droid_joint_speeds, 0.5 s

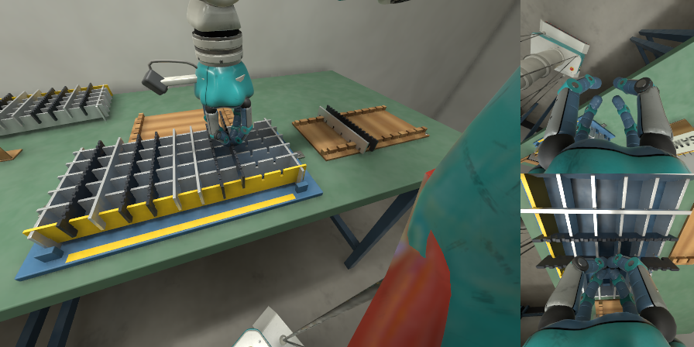R joints 55 54 -65 120 -112 89 -36, 378 -216 81, 5 -2 -100, 35 -94 4, 3, tips 0 -8 122, 8 0 122, 0 8 122, -8 0 122. L joints 106 84 -121 119 -80 60 119, 381 371 165, 0 0 -100, 30 95 0, 27, tips 0 21 123, 20 0 123, 0 -20 123, -20 0 123. Torso joints 531. Base. Head -44 44. Camera 135 -57 269, 52 -50 -69, -70 -72 0

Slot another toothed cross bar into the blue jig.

[-0.02, -0.02, -0.02, -0.04, -0.02, -0.01, -0.02, 1.00, 0.000, 0.000, 0.000, 0.000, 0.000, 0.000, 0.000, 0.000, 0.000, 0.000, 0.000, 0.000, 0.00, 0.00, 0.00, 0.00, 0.00, 0.00, 0.00, 0.78, 0.000, 0.000, 0.000, 0.000, 0.000, 0.000, 0.000, 0.000, 0.000, 0.000, 0.000, 0.000, 0.000, 0.000, 0.000, 0.000, 0.00, 0.00]
